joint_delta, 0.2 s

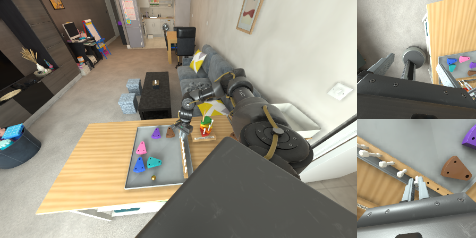R joints 80 61 -115 97 -52 0 31, 440 -423 86, -1 17 -98, 100 6 0, 11. L joints 137 40 -125 120 -71 29 -170, 450 299 429, 0 0 -100, 44 -90 0, 110. Torso joints 917. Base. Head -45 45. Camera 108 -58 755, 50 -50 -71, -71 -71 0

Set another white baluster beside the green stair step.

R527517509527469503513489 L501501500502500500501500 B500500500
